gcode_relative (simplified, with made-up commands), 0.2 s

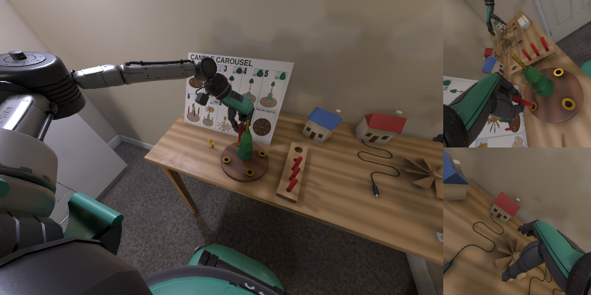R 583 -419 132, 0 -1 -100, 100 0 0, 96, tips 15 -12 123, 21 106 124, 4 107 125, -13 107 122, -28 104 102. L 520 137 110, 2 -4 -100, -17 98 -4, 3, tips 16 -33 124, 17 -56 126, 6 -45 63, -10 -43 55, -22 -42 51. Base. Head 23 42. Camera 138 32 474, 58 29 -76, 38 -92 -6

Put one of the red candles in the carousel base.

T2 G91 G1 X0.4 Y-0.9 Z-5.4 A0.0 B0.0 C0.0 S0.5
